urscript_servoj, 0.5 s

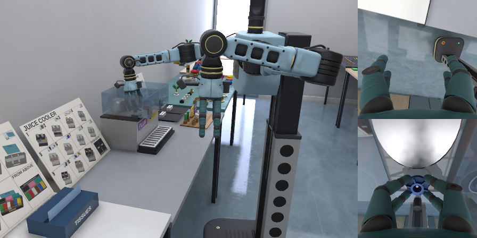R joints 78 12 -82 39 -95 90 -52, 592 -139 214, -14 6 -99, -20 -98 -3, 22, tips 18 -19 130, 19 20 130, -19 20 130, -19 -22 130. L joints 86 124 -73 119 -81 101 -94, 236 528 377, 0 0 -100, 0 -100 0, 112, tips 19 66 131, 19 -66 131, -19 -66 131, -19 66 131. Torso joints 750. Base. Camera 259 1354 677, 7 -94 -33, -100 -8 2
servoj([1.3677, 0.2058, -1.4309, 0.6790, -1.6563, 1.5766, -0.9130]) # right
rq_move(204) # right
set_thumb([0.018, -0.019, 0.130]) # right
set_index([0.019, 0.020, 0.130]) # right
set_middle([-0.019, 0.020, 0.130]) # right
set_ring([-0.019, -0.022, 0.130]) # right
servoj([1.5010, 2.1700, -1.2665, 2.0771, -1.4145, 1.7664, -1.6418]) # left
rq_move(0) # left
set_thumb([0.019, 0.066, 0.131]) # left
set_index([0.019, -0.066, 0.131]) # left
set_middle([-0.019, -0.066, 0.131]) # left
set_ring([-0.019, 0.066, 0.131]) # left
set_torso([0.750])
set_base([0.000, 0.000, 0.0000])

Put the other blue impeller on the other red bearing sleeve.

servoj([1.3434, 0.3300, -1.4576, 0.9451, -1.7254, 1.4776, -0.7699]) # right
rq_move(238) # right
set_thumb([0.018, -0.014, 0.128]) # right
set_index([0.019, 0.008, 0.126]) # right
set_middle([-0.019, 0.009, 0.126]) # right
set_ring([-0.019, -0.008, 0.126]) # right
servoj([1.5005, 2.1681, -1.2663, 2.0767, -1.4148, 1.7665, -1.6405]) # left
set_base([0.000, 0.000, -0.0002])
